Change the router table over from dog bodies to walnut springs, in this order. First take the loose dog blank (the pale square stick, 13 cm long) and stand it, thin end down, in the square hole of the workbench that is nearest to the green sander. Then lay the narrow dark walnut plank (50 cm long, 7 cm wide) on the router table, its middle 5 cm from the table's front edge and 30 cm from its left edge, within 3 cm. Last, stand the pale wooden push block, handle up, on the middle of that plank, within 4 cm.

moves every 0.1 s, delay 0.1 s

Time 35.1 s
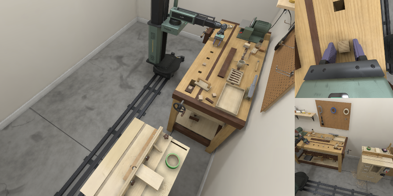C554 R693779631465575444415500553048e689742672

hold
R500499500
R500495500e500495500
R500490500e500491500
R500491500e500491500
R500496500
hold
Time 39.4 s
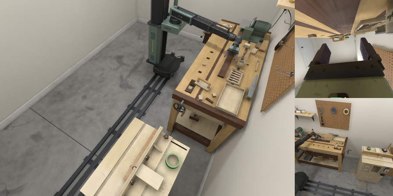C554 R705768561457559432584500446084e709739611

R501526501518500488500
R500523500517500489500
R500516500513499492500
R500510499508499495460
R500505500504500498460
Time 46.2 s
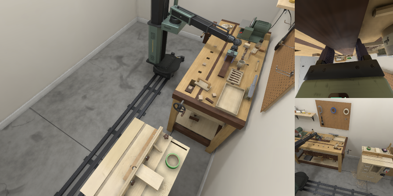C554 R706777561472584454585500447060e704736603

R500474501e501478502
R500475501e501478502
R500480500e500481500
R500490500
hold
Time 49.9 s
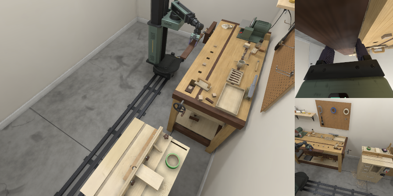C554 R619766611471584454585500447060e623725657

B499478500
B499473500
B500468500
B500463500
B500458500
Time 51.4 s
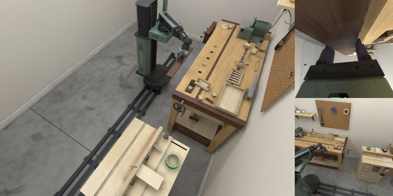C554 R576766543471584454585500447060e580725588

B500428500
B500427500
B500427500
B500427500
B499428499
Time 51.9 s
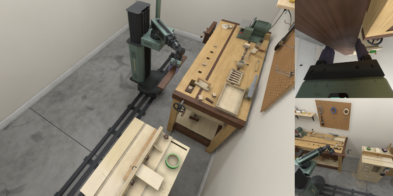C554 R555766509471584454585500447060e559725554

B499429499
B500431500
B500433500
B500436500
B500438500
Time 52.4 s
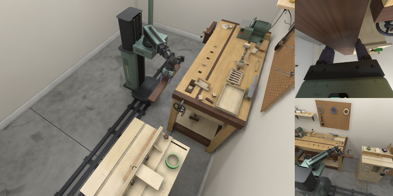C554 R534766477471584454584500446060e538725522

B500441500
B500445500
B500449500
B500453500
B499458500
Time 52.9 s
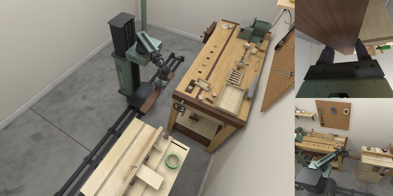C554 R518766452471584454584500446060e523725497

B499462500
B500467500
B501472500
R500500501 B500478500
B499483500
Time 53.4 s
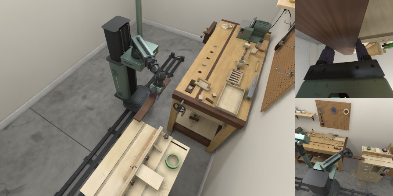C554 R509767437471584454584500446060e513725483

B500488500
B500494500
hold
hold
hold
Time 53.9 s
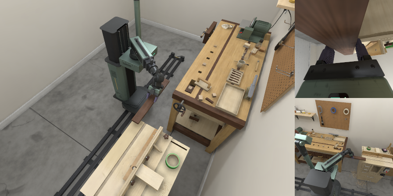C554 R508766435471584454584500446060e512725480

hold
R497499495
R492499487
R486500475
R480500464
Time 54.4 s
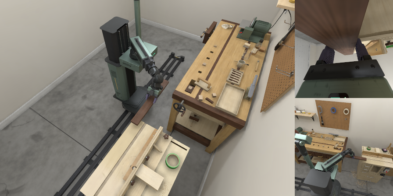C554 R504766429471584454585500447060e509725474

R476500457
R473499454
R472499453
R472499453
R471499454
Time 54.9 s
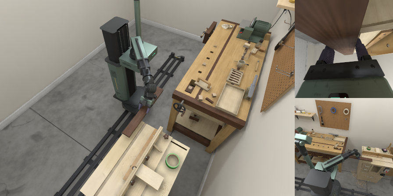C554 R489766404471584454585500447060e498725451

R471499453
R472500453
R472500453
R472499453
R472499453
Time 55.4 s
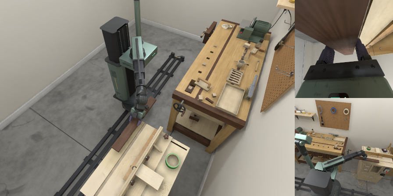C554 R473766378471584454585500447060e485725426

R472499453
R471499453
R472500453
R472499453
R471499453
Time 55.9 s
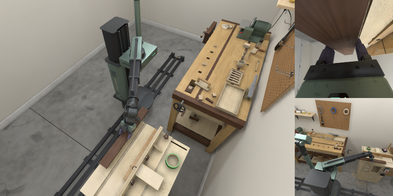C554 R457766353471584454585500447060e472725400

R472499454
R474499456
R477499461
R482499472
R490499483
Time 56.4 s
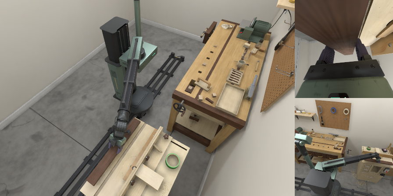C554 R442766331471584454584500446060e459725379

R497499493
hold
hold
R500500500
hold
hold
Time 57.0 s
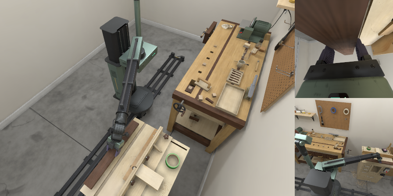C554 R442766329471584454584500446060e458725377

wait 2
R500502501e500503501
R500509501e500510501
R500517500e500517500
R500522500e499521499
R500521500e500522500
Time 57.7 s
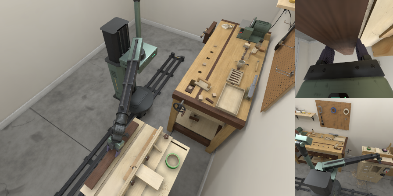C554 R442773329471584454584500446060e458732377

R500516501e500517501
R500508501e500509500
hold
hold
R500499500500500500500
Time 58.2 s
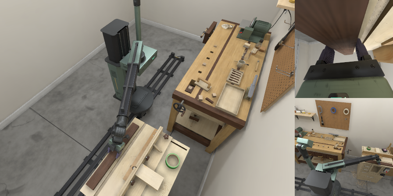C554 R442777330471584454584500446060e458736377

hold
hold
hold
R500500500500500500518
hold
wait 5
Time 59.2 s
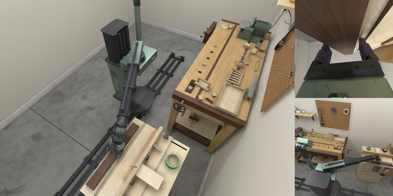C554 R442777330471584454584500446078e458736377

hold
R500499500
R500494500e500494500
R500487500e500487500
R500483500e500484500
R500486500e500486500
hold
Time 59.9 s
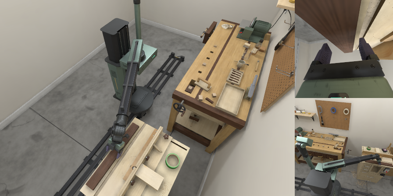C554 R442771330471584454584500446078e458730377

hold
R501500501499501500500
R505497507496503500500
R511493515492507501500
R521488526486510500500
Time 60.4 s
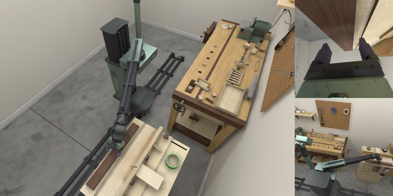C554 R443770332469582452582497443078e462730382

R530485535483511499500
R535485541483511497500
R538488542485509495500
R539492544489507494500
R540495545492505494500
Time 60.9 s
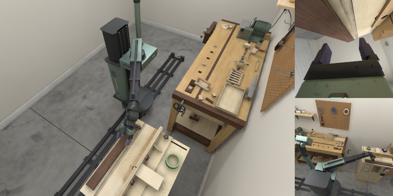C554 R461763352462568437570476432078e481730410

R542498545494504493500
R542499545495503492500
R542499545496503492500
R543499545496502492500
R544500544495502491500
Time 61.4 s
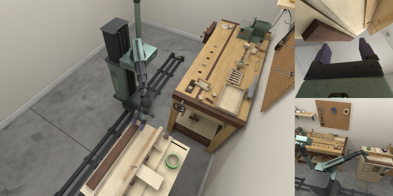C554 R485761376467565432560459431078e499730437

R543501544495503489500
R543501544495504486500
R544500545495504484500
R544500545495504482500
R544501544496504480500
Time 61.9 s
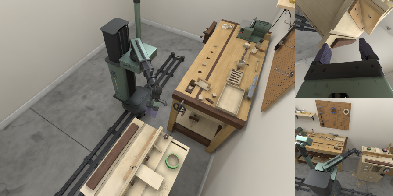C554 R509761401478564426543438434078e513730463

R545501544497504479500
R545501545498504479500
R545501545499503479500
R545500545500503479500
R545501545501502480500
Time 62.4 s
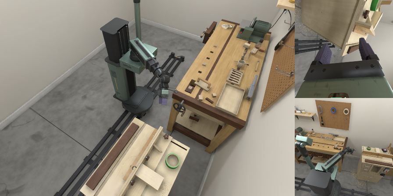C554 R534761425496564423510424436078e524730486

R545501545502501480500
R545502545504502480500
R544503545506502481500
R544505545509502481500
R545506546511503481500
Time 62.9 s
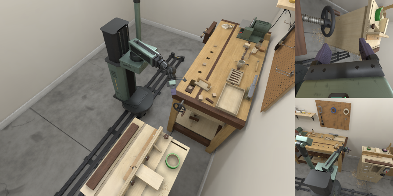C554 R559762449516565426479429433078e534730505

R545507546513505483500
R544509547515506484500
R543509547516506484500
R542510548516507485500
R541510549517508487500
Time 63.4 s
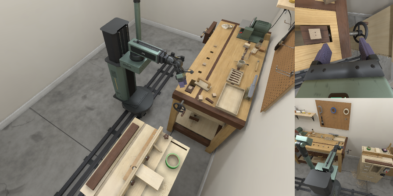C554 R585766477532575442449462423078e548730518

R540509551518508488500
R539508551519509489500
R536508549518509491500
R527506539514507494500
R517504526510505496500
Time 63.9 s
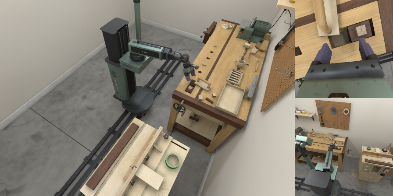C554 R603770501538582458433494426078e561730531

R509502512
R504501504
hold
hold
hold
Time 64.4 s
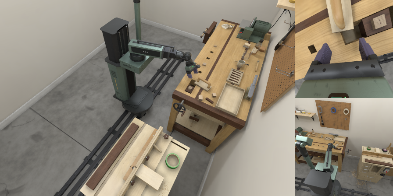C554 R606771506539584462430500428078e563730532

hold
R507500493
R516500485
R526500476
R533500470501500500500
R536500467
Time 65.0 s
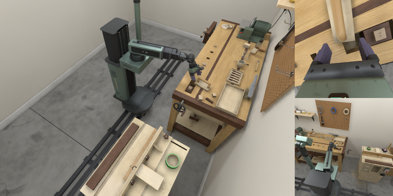C554 R619771494539584463430501428078e574730523

R534500468
R526499475
R517499483
R508499492
R503499498
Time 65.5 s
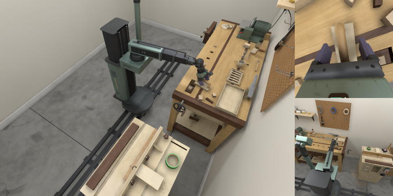C554 R629771484539584463430501428078e587730512

hold
R500500501500500500460
R500500501500500500460
R500500500499500500460
R500500500500500500460
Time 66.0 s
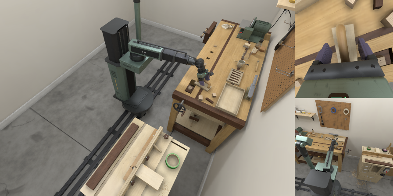C554 R629771484539584462430500428060e587730512

R500500500500500500460
R500500500500500500460
R500500500500500500469
hold
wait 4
R500495500e500495500
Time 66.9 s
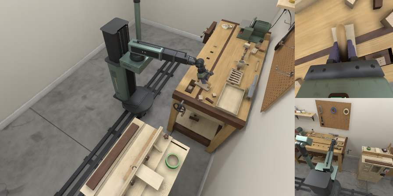C554 R629771484539584462430500428022e587730512

R500487500e500487500
R500479500e499481501
R500474500e498478501
R500474500e498478501
R499478500e500478500
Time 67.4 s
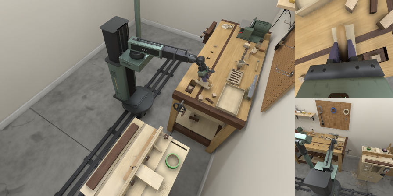C554 R629762484540584462430500428022e587720512

R499486500e501486499
hold
hold
R492501493500502500500
R482500484500505500500
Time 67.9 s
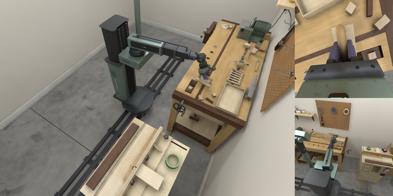C554 R628757484539584462430500428022e586716511

R469500472500508500500
R458500463500510500500
R452500460499512500500
R451500460499513500500
R451500461500512501500
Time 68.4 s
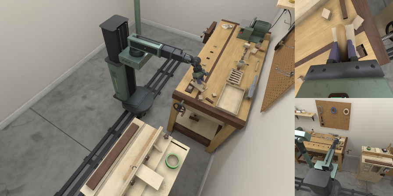C554 R608757466532584456419501442022e569716500

R451499461500512501500
R451499461499513500500
R450500461499513500500
R450500462500512501500
R449500463500513501500
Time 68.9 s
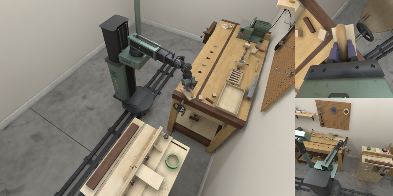C554 R580757446521584450408501462022e550716486

R449499463499513500500
R449500463499513500500
R448500464500513501500
R449500464500512501500
R448500464499512501500
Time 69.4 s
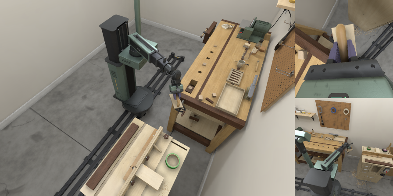C554 R552757426509584447401500484022e532716471

R448500465499513500500
R448500466500513500500
R447499466500513501500
R448499465500513501500
R449499464500512501500
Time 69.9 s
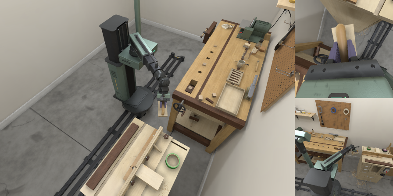C554 R523757408496584446400500508022e514716456

R451500462500511501500
R453500460500510500500
R455499458499509500500
R456499456499508501500
R458500455500507501500
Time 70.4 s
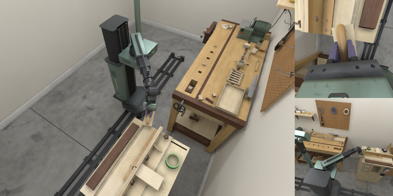C554 R497757387486584447403500526022e497716435

R458500454500507500500
R458499454500507500500
R458499454500507501500
R458500453499507501500
R458500453499506500500
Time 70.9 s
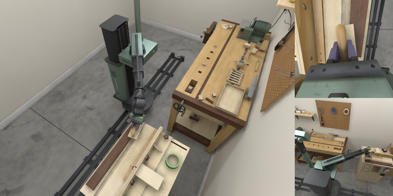C554 R473757362479584450408500539022e481716409

R459500454500506500500
R459499454500507501500
R458499454500507501500
R460499457500506500500
R469500467499505500500
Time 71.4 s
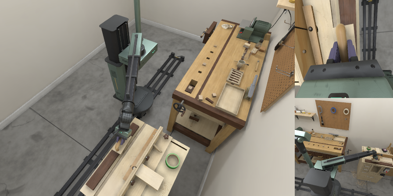C554 R450757338473584453413500550022e463716384

R480500478499503500500
R491499489
hold
hold
hold
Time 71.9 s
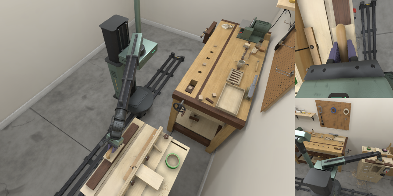C554 R442757330471584453415500553022e459716378

hold
hold
R500502500
R500508500e501509500
R500515500e501515500
R500517500e501517500
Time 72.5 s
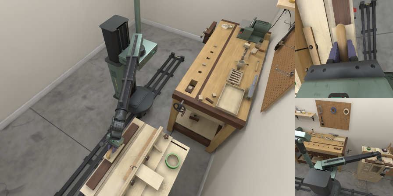C554 R442761330471584453415500553022e459719378

R500512500e501513500
R500505501e501505500
hold
R500499500
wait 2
R500500500500500500540
R500500500500500500540
R500500500500500500540
R500500500500500500540
R500500500500500500540
R500500500500500500540
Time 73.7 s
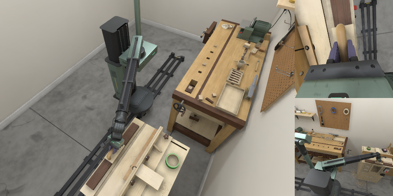C554 R442764330471584454415500553022e459723378

R500500500500500500540
R500499500500500500533
hold
hold
hold
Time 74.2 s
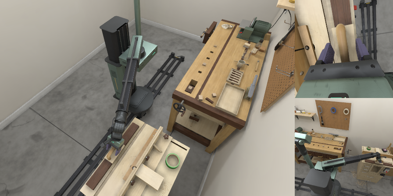C554 R442763330471584454415500553062e459722378

hold
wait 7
R500499500
R500494500e501495500
R500486500e501487500
R500478500e501481501
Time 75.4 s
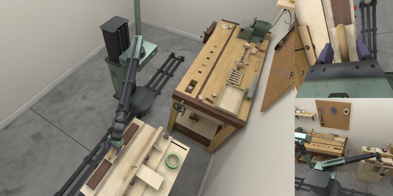C554 R442762330471584454415500553064e459720378

R500473500e502478502
R500471500500500500500e502478503
R500472500e502478502
R500473500e501478501
R500474500e501478500
